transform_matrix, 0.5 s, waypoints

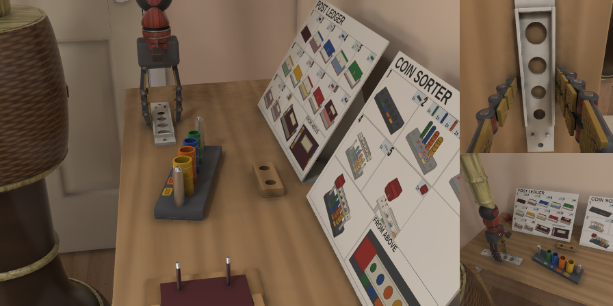R 398 -115 787, 0 0 -100, -96 28 0, 54. Base. Camera -9 -1383 1302, 38 82 -43, 90 -43 -3
matrix: -0.279 -0.960 -0.004 0.398 -0.960 0.279 0.003 -0.115 -0.002 0.005 -1.000 0.787; gripper: 0.054
base: 0.000 0.000 0.000

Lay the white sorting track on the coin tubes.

matrix: -0.280 -0.960 -0.002 0.398 -0.960 0.280 -0.001 -0.115 0.001 0.001 -1.000 0.787; gripper: 0.034
